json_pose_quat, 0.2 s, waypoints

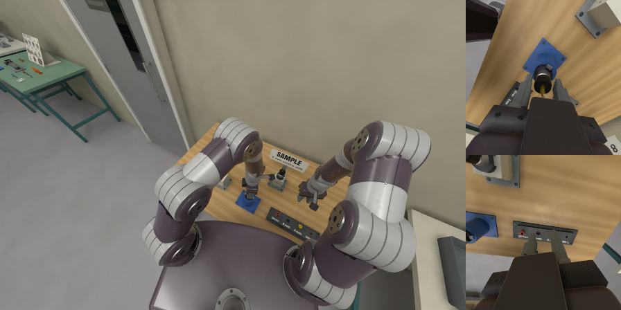R 355 -261 171, 0 0 -100, 0 -100 0, 30. L 357 -8 137, -1 0 -100, 99 13 -1, 44. Base. Camera 16 13 881, 59 12 -79, 19 -98 0
{"right": {"position": [0.355, -0.261, 0.171], "rotation": [0.000, 1.000, 0.001, 0.001], "gripper": 0.030}, "left": {"position": [0.357, -0.008, 0.137], "rotation": [0.006, -0.660, -0.751, 0.002], "gripper": 0.044}, "base": [0.000, 0.000, 0.000]}

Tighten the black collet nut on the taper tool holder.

{"right": {"rotation": [0.001, 1.000, 0.001, 0.002]}, "left": {"position": [0.358, -0.008, 0.137], "rotation": [0.006, -0.654, -0.756, 0.003]}}
